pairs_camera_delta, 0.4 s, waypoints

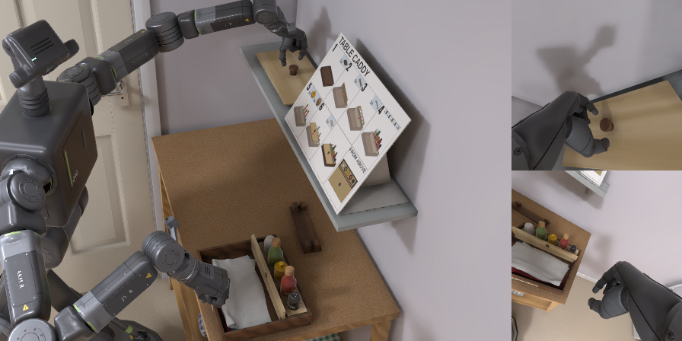R -104 293 1543, -8 71 70, 99 -2 13, 3, tips 15 34 124, 16 60 125, 7 44 74, -10 40 66, -21 39 60. L 114 -346 2085, -2 77 64, -80 37 -47, 32, tips 15 -14 125, 15 -79 126, 6 -44 74, -10 -40 66, -22 -39 60. Base. Camera 1468, 2 -77 -64

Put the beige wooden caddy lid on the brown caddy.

R: position x=+0 y=+0 z=+0 rotation rx=+0.1 ry=+0.0 rz=+0.0 grip=+1 thumb thumb_x=+0 thumb_y=+0 thumb_z=+0 index index_x=+0 index_y=+1 index_z=+1 middle middle_x=+0 middle_y=+0 middle_z=+0 ring ring_x=+0 ring_y=+0 ring_z=+0 little little_x=+0 little_y=+0 little_z=-1 | L: position x=+2 y=+4 z=+3 rotation rx=-0.1 ry=+0.3 rz=+0.2 grip=-5 thumb thumb_x=+0 thumb_y=-4 thumb_z=+0 index index_x=+0 index_y=+3 index_z=+0 middle middle_x=+0 middle_y=+0 middle_z=+0 ring ring_x=+0 ring_y=+0 ring_z=+0 little little_x=+0 little_y=+0 little_z=+0 | base forward=+0 left=+0 turn_left=+0.0
